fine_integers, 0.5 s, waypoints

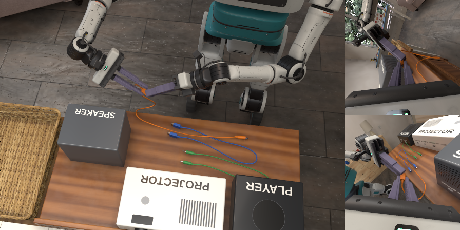R 449 -323 137, 11 84 -54, 68 -45 -57, 16. L 461 -290 143, 22 -87 -45, -48 31 -82, 10. Base. Camera 1062 -67 1258, -43 -10 -90, -22 98 -1
44869,-32311,13668,-20562,-7498,-5530,1611,46113,-29047,14272,8270,-24726,16028,997,0,0,0

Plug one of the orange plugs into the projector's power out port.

44867,-32313,13672,-20555,-7498,-5541,0,46011,-28659,14471,8267,-24723,16029,2357,-23,-2,1
